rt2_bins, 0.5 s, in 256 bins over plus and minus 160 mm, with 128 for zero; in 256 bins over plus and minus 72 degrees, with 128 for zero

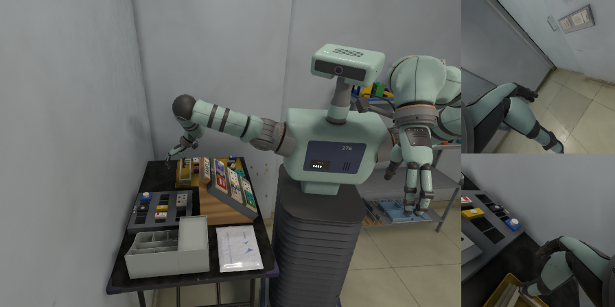R -109 -645 122, 9 2 -100, 24 -97 0, 56, tips 13 5 105, 18 73 106, 3 74 105. L 533 -7 502, 0 0 -100, -100 0 0, 81, tips 13 10 103, 18 -89 104, 3 -90 105. Base. Camera 956 -258 783, -88 -10 -47, -12 99 1

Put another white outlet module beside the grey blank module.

0 54 207 116 127 133 128 78 128 128 128 128 128 128 128 128 128 128 128 128 128 128 128 0 128 128 128 128 128 128 128 128 128 128 128 128
